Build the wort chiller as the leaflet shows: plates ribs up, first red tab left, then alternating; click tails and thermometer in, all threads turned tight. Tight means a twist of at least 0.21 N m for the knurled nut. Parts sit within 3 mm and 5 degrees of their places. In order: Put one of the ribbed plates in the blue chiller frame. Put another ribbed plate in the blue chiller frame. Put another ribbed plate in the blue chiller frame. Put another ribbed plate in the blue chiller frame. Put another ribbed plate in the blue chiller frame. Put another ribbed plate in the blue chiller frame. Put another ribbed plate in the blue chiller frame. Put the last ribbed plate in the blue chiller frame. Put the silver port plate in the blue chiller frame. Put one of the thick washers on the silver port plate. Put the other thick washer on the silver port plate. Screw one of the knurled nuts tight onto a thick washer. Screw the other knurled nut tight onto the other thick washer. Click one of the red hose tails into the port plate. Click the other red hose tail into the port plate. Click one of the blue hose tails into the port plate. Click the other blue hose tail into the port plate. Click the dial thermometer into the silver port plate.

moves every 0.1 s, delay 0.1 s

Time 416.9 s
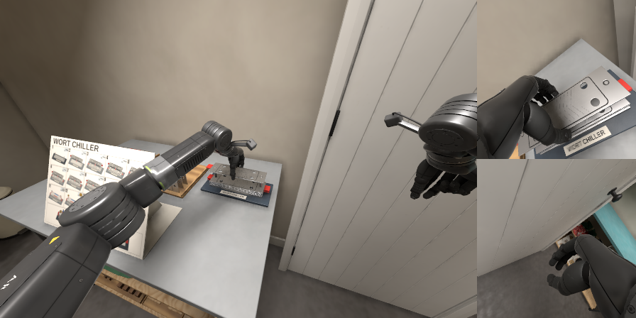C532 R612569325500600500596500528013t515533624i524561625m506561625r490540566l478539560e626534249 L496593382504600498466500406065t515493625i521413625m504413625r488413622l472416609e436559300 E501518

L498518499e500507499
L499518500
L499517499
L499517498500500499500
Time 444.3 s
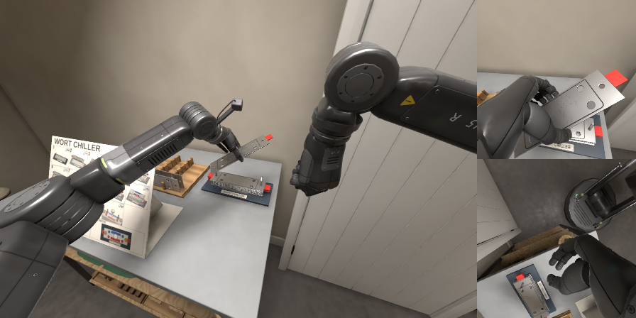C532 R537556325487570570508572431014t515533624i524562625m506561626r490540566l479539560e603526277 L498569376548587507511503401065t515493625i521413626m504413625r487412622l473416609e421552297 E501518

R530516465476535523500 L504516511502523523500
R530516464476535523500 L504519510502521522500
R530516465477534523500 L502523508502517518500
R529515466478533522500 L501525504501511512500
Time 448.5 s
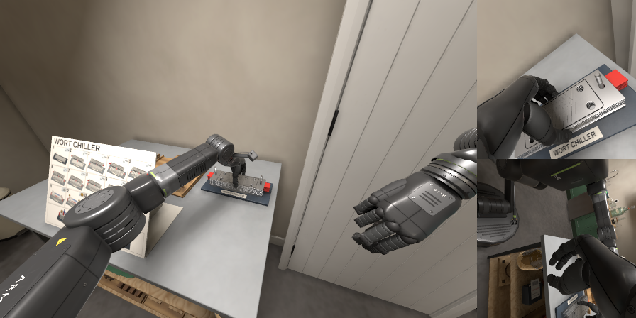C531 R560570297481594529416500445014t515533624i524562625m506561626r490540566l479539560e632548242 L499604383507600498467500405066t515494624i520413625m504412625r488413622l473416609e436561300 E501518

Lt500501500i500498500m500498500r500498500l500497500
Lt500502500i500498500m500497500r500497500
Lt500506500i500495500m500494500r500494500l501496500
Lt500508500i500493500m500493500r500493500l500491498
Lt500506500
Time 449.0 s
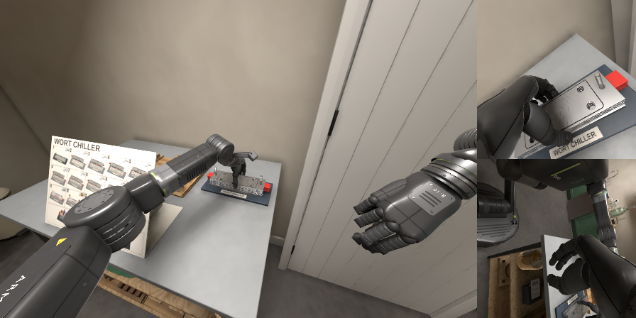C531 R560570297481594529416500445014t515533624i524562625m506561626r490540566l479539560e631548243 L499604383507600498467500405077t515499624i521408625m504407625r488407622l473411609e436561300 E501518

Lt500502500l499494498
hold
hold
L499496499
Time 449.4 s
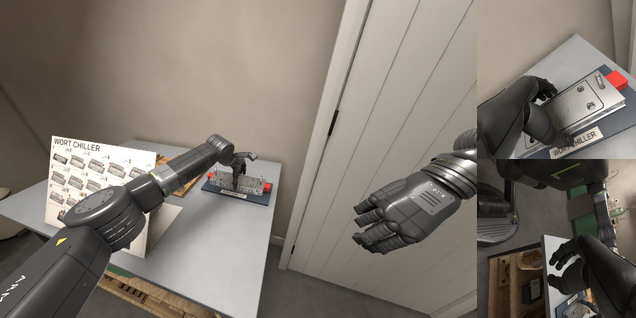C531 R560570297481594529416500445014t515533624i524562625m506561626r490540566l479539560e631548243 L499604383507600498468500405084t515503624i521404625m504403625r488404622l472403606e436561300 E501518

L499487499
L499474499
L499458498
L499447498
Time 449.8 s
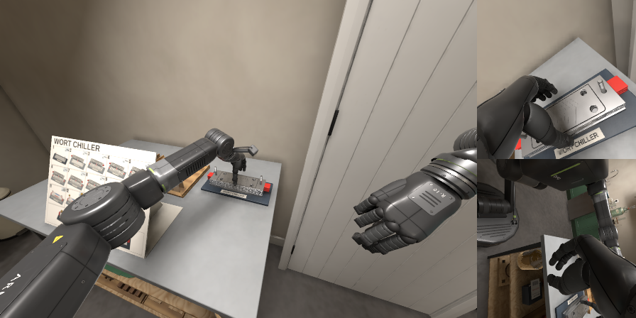C532 R560570297481594529416500445014t515533624i524562625m506561626r490540566l479539560e631548242 L499597383507600498468500405084t515503624i521404625m504403625r488404622l472403606e437559300 E501518

L500439499
L500439499e516464498
L499439498e518462496
L495441496
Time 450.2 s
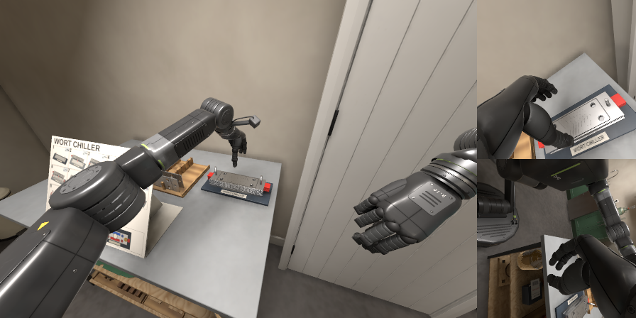C532 R560570297481594529416500445014t515533624i524562625m506561626r490540566l479539560e631548242 L499574383507600498468500405084t515503624i521404625m504403625r488403622l472403606e440547300 E501518

L483450485
L468463473500500501500
L454475465
L450481461500501501500
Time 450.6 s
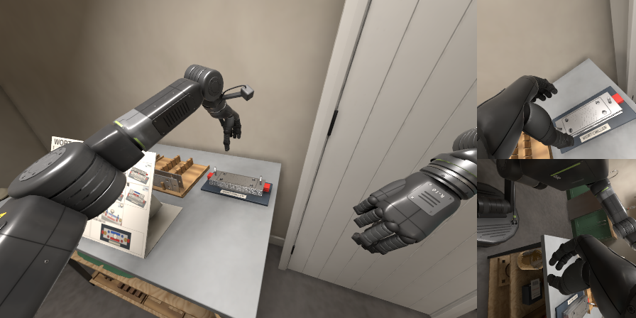C531 R560570297481594529416500445014t515533624i524562625m506561626r490540566l479539560e631548243 L491556376506600498467500405084t515503624i521404625m504403625r488403622l472403606e435537298 E501518

L450485458500501501500e439501484
L451486457500501502500e444499480
L451486458
L450486458
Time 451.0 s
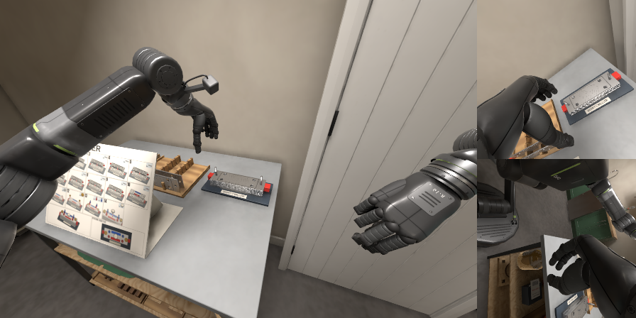C531 R560570297481594529416500445014t515533624i524562625m506561626r490540566l479539560e632549243 L471550360504600500467501406084t515503624i521404625m504403625r488403622l472403606e411538292 E501518

L449485459499501501500
R499499499 L450485459
L450485459500501501500
L450485458500500501500e462500465
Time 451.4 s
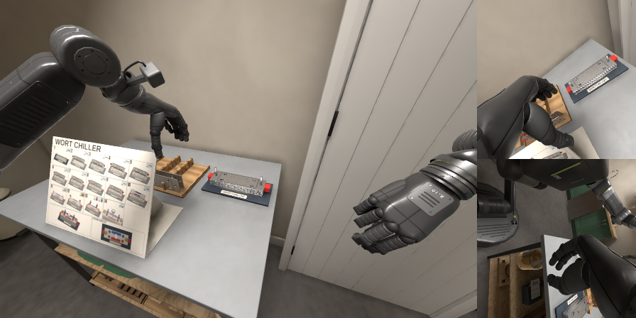C531 R560570297481594529416500445014t515533624i524562625m506561626r490540566l479539560e632548243 L452544344503600500466501406084t515503624i521404625m504403625r488403622l472403606e393539281 E501518

L451485458500501502500
L451486458
L451486459
L453486461499500501500
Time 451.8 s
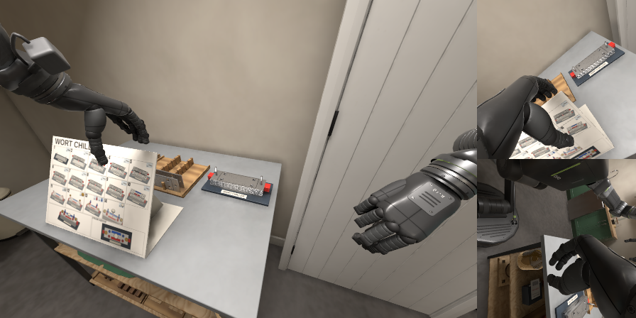C531 R560570297481594529416500445014t515533624i524562625m506561626r490540566l479539560e632548243 L432538328501600501465501406084t515503624i521404625m504403625r488403622l472403606e379539267 E501518

L462488468
L473491476
L485496487
hold
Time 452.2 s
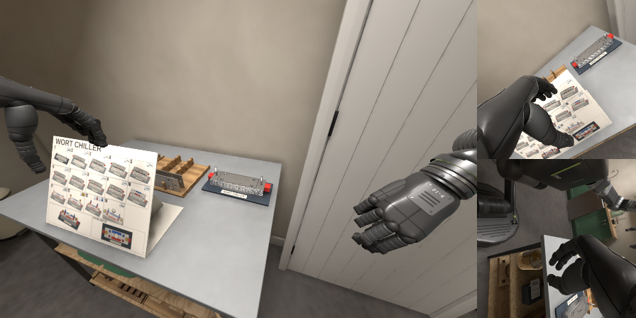C531 R560570297481594529416500445014t515533624i524562625m506561626r490540566l479539560e632548243 L419534316501600500465500406084t515503624i521404625m504403625r488403622l472403606e371541256 E501518

L500499499500500501500
hold
hold
B501501504
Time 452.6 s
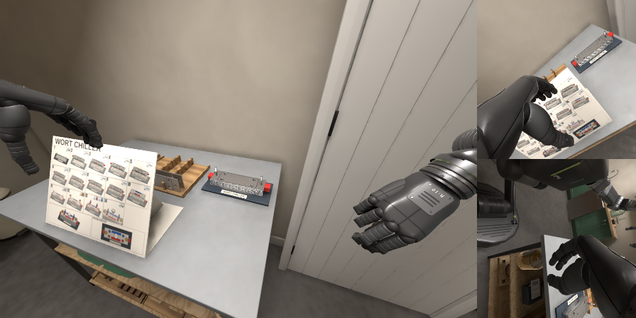C531 R560570297481594529416500445014t515533624i524562625m506561626r490540566l479539560e632548243 L418534316500600500465500406084t515503624i521404625m504403625r488403622l472403606e370541255 E501518

B503506517
B506512535
B508518551
B510521563
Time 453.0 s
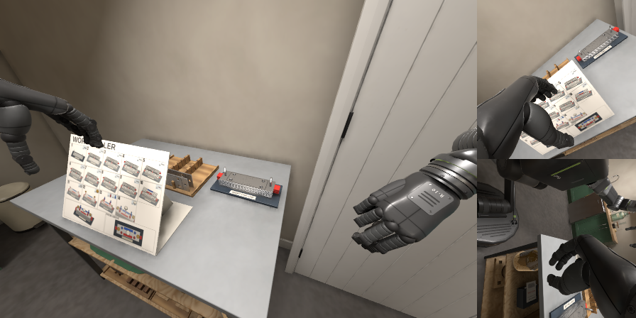C531 R560570298481594529416500445014t515533624i524562625m506561626r490540566l479539560e633549240 L418534316499600500465500406084t515503624i521404625m504403625r488403622l472403606e371541257 E501518

B510523568
B510523567
B509521559
B508516547
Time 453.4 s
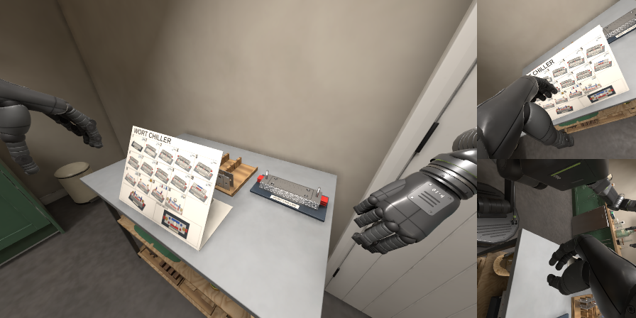C531 R560570297481594529416500445014t515533624i524562625m506561626r490540566l479539560e634548239 L418534316500600500465500406084t515503624i521404625m504403625r488403622l472403606e373541257 E501518

B505510530
B502505515
B503504514
B507507528
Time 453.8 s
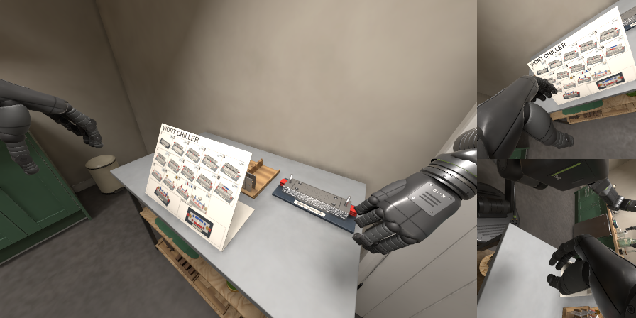C531 R561570297481594529416500445014t515533624i524562625m506561626r490540566l479539560e633548242 L418534316500600500465500406084t515503624i521404625m504403625r488403622l472403606e371541255 E501518

R499499500 B512512547
B515516560
B518518567
B518518568
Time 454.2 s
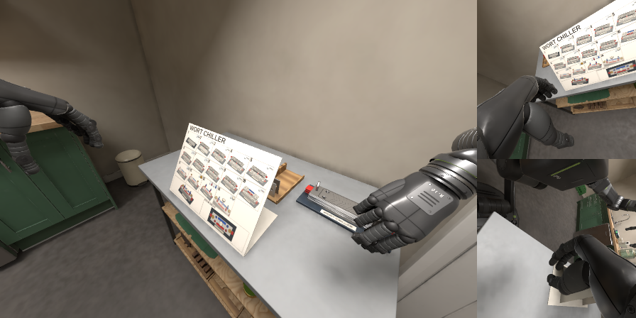C531 R560570297481594529416500445014t515533624i524562625m506561626r490540566l479539560e634548239 L418534316500600500465500406084t515503624i521404625m504403625r488403622l472403606e372541257 E501518

B516517562
B513514551
B509509535
B504504517
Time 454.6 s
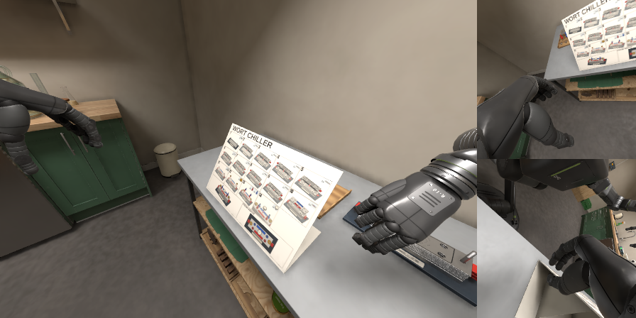C531 R561570297481594529416500445014t515533624i524562625m506561626r490540566l479539560e634548240 L418534316500600500465500406084t515503624i521404625m504403625r488403622l472403606e372541255 E501518

hold
hold
hold
hold
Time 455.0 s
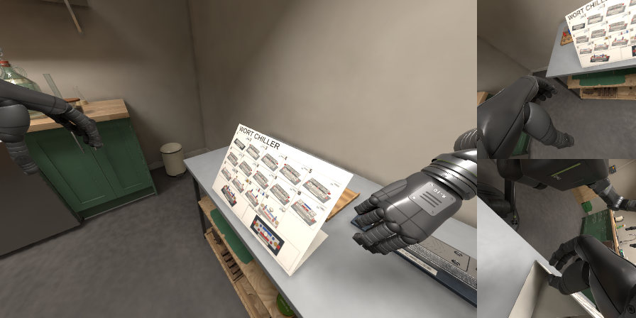C531 R560570297481594529416500445014t515533624i524562625m506561626r490540566l479539560e632548243 L418534316500600500465500406084t515503624i521404625m504403625r488403622l472403606e370541255 E501518

hold
hold
hold
R509499504
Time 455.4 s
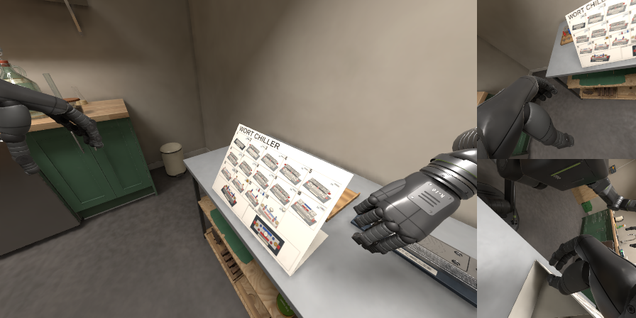C531 R560570297481594529416500445014t515533624i524562625m506561626r490540566l479539560e632548243 L418534316500600500465500406084t515503624i521404625m504403625r488403622l472403606e371541255 E501518

R520500510
R536500519
R547500525
R555500530
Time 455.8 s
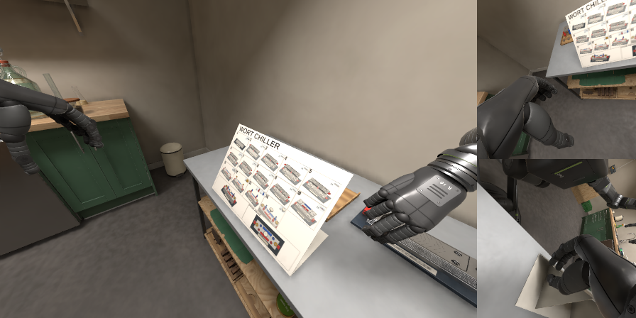C531 R570570303481594529416500445014t515533624i524562625m506561626r490540566l479539560e632549243 L418534316500600500465500406084t515503624i521404625m504403625r488403622l472403606e371541255 E501518

R556501534
R548504543
R532506552e482492541
R504509557
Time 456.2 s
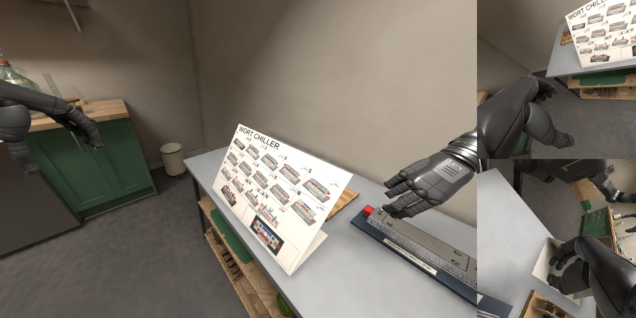C531 R591571318480594529416499445014t515533624i524562625m506561626r490540566l479539560e630549248 L418534316500600500465500406084t515503624i521404625m504403625r488403622l472403606e370541255 E501518

R479510557
R461511555
R456511553
R454511552
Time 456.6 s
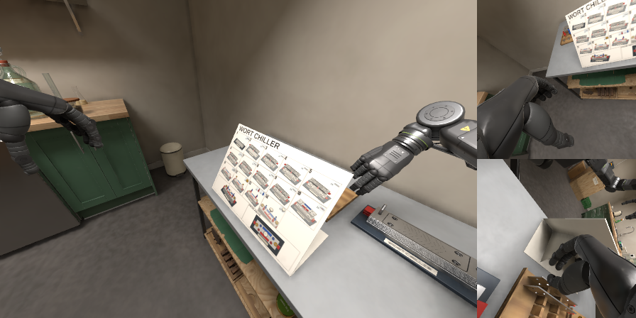C531 R583576341481594528416499445014t515533624i524562625m506561626r490540566l479539560e619547268 L418534316500600500465500406084t515503624i521404625m504403625r488403622l472403606e370541255 E501518

R457513549
R465523539
R477532525
R489534511
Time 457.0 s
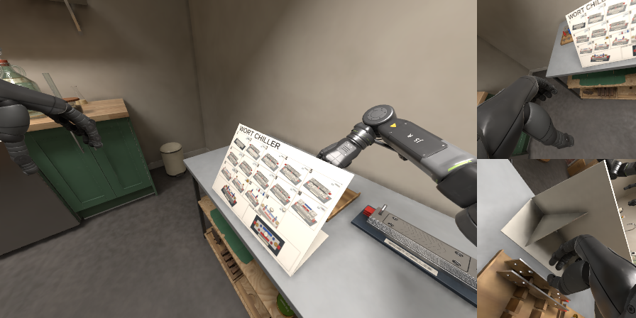C531 R568584358481594528416500445014t515533624i524562625m506561626r490540566l479539560e600547285 L418534316500600500465500406084t515503624i521404625m504403625r488403622l472403606e371541254 E501518

R496527503
R500515499
R500505499
hold
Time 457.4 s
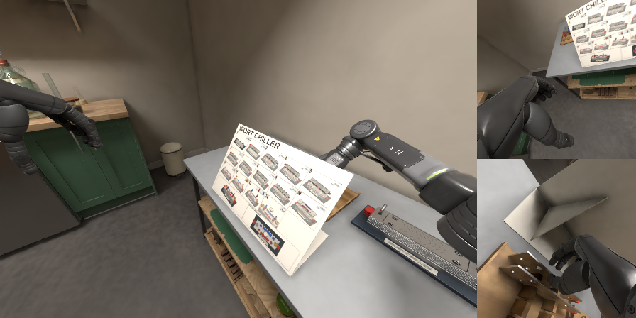C531 R566594360481594529416500445014t515533624i524562625m506561626r490540566l479539560e597553287 L418534315500600500465500406084t515503624i521404625m504403625r488403622l472403606e370541254 E501518

hold
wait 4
R499505498
R499512498
R500515499
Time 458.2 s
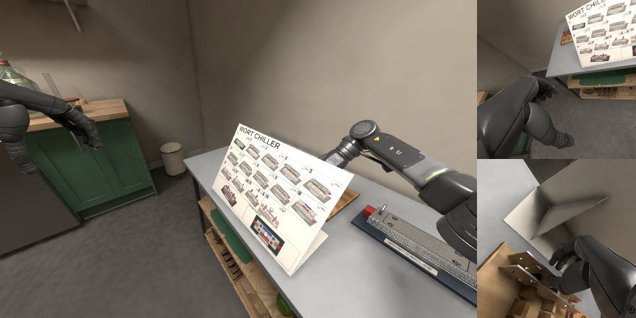C531 R566594360481594529416500445014t515533624i524562625m506561626r490540566l479539560e597553287 L418534315500600500465500406084t515503624i521404625m504403625r488403622l472403606e371541254 E501518

R500512499
R500507499
hold
hold
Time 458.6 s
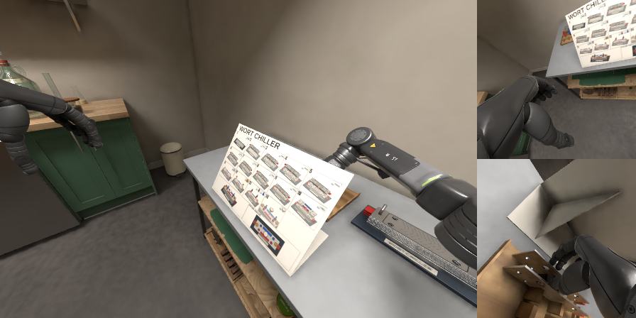C531 R565599360481594529416500445013t515533624i524562625m506561626r490540566l479539560e598556287 L418534315500600500465500406084t515503624i521404625m504403625r488403622l472403606e371541254 E501518

hold
Rt501499500
hold
Rt501498500
R501500499
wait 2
Rt500503501i500496501m500495500
Ri500496501
Rt500504501i500494500m500494500
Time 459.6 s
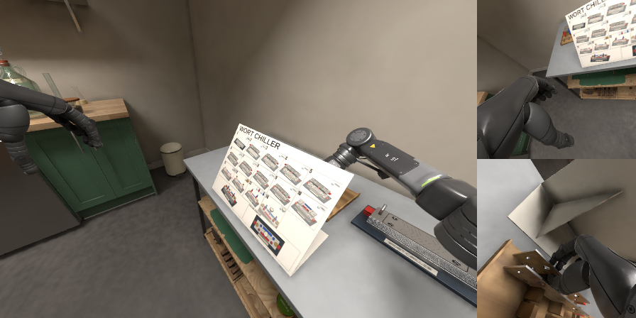C531 R566600360482594529416501445010t515534624i524560626m506559626r490540566l479539560e598556287 L418534316500600500465500406084t515503624i521404625m504403625r488403622l472403606e371541254 E501518

Rt500506499i500492499m500494499
Rt500506499i500493499m500494499
Rt501508497i499496498m500496498
Rt503526489i496489495m499489494r500500498l500500498
